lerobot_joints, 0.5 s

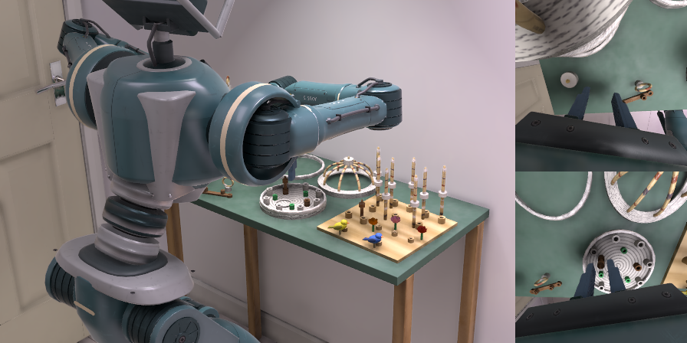R joints 86 9 -97 93 -96 82 -109, 405 40 63, 1 1 -100, 26 -97 0, 23. L joints 106 66 -125 130 80 -69 49, 343 260 55, 4 -1 -100, -26 -97 0, 40. Torso joints 244. Base. Camera -906 -1119 864, 66 63 -41, 68 -73 -4
{"right_j1.pos": 85.6, "right_j2.pos": 8.7, "right_j3.pos": -97.2, "right_j4.pos": 93.4, "right_j5.pos": -95.5, "right_j6.pos": 82.0, "right_j7.pos": -109.4, "right_grip.pos": 20, "left_j1.pos": 105.7, "left_j2.pos": 66.0, "left_j3.pos": -124.5, "left_j4.pos": 129.7, "left_j5.pos": 79.8, "left_j6.pos": -68.7, "left_j7.pos": 48.8, "left_grip.pos": 37, "t1.pos": 244.2, "forward.pos": 0.0, "left.pos": 0.0, "turn_left.pos": 0.0}

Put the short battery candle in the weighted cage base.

{"right_j1.pos": 90.8, "right_j2.pos": 20.4, "right_j3.pos": -94.3, "right_j4.pos": 107.5, "right_j5.pos": -93.7, "right_j6.pos": 84.7, "right_j7.pos": -107.4, "right_grip.pos": 20, "left_j1.pos": 103.4, "left_j2.pos": 84.5, "left_j3.pos": -121.5, "left_j4.pos": 124.8, "left_j5.pos": 82.7, "left_j6.pos": -60.2, "left_j7.pos": -8.7, "left_grip.pos": 37, "t1.pos": 245.0, "forward.pos": 0.0, "left.pos": 0.0, "turn_left.pos": 0.0}
